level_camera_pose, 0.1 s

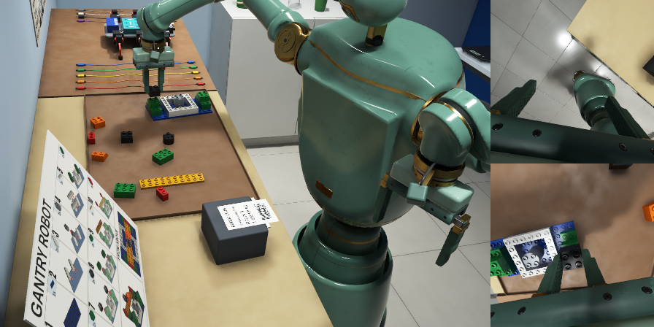R -215 652 1302, -1 100 -2, -91 -2 -41, 31. L 314 506 565, 0 100 0, -65 0 76, 110. Base. Camera 1563, 5 57 82, 100 -9 0
R446663576499600498409498459031 L578626391500600500435500576110 B500500500

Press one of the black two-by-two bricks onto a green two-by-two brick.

R447665576500600499409499458000
